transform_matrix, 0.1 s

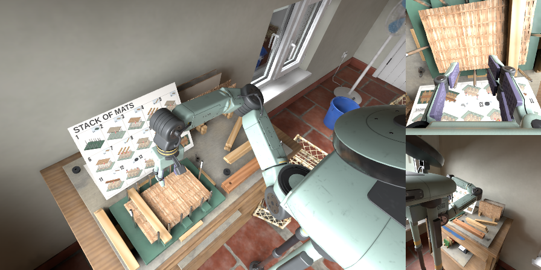R 538 245 174, -1 -1 -100, 11 99 -1, 50. Base. Camera 189 498 891, 44 -49 -76, -66 -75 11
matrix: -0.994 0.107 -0.011 0.538 0.107 0.994 -0.006 0.245 0.010 -0.007 -1.000 0.174; gripper: 0.050
base: 0.000 0.000 0.000

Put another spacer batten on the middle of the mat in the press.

matrix: -0.977 0.210 -0.022 0.554 0.211 0.977 -0.021 0.184 0.017 -0.025 -1.000 0.175
